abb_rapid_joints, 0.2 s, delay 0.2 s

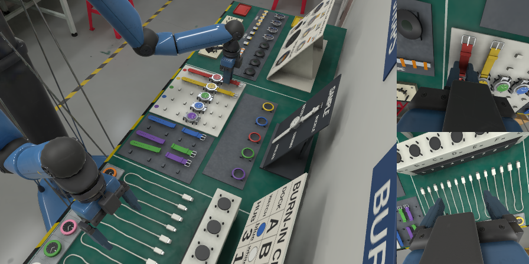R joints 2 10 122 0 -110 0, 527 -226 191, 38 -1 -92, -2 -100 0, 94. L joints 40 22 77 0 -99 -36, 458 529 29, 0 0 -100, 7 -100 0, 19. Torso joints 702. Camera 796 -383 858, -29 56 -78, 88 48 2
T_ROB_R: MoveAbsJ [1.6,10.4,122.1,0.4,-109.9,-0.5], vmax, fine, tool0;
T_ROB_R: g_MoveTo 94.0;
T_ROB_L: MoveAbsJ [39.6,22.1,77.3,0.0,-99.5,-35.8], vmax, fine, tool0;
T_ROB_L: g_MoveTo 18.9;
Set_torso [701.7];

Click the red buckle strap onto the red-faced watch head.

T_ROB_R: MoveAbsJ [1.6,10.4,122.1,0.3,-109.9,-0.5], vmax, fine, tool0;
T_ROB_L: MoveAbsJ [39.7,22.0,77.3,-0.1,-99.2,-35.9], vmax, fine, tool0;
T_ROB_L: g_MoveTo 0.0;
